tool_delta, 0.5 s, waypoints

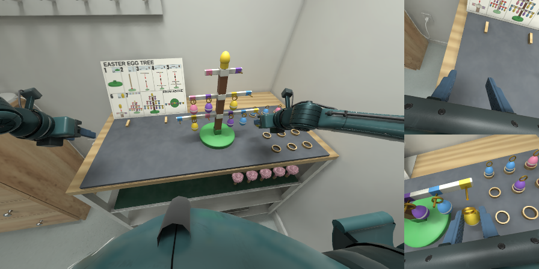R 245 355 441, -13 66 74, 98 0 17, 28. L -399 314 314, -8 82 56, 99 0 14, 56. Base. Camera 1340, 0 70 72, 100 0 0

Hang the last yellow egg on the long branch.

R512501523500500500473 L500500500
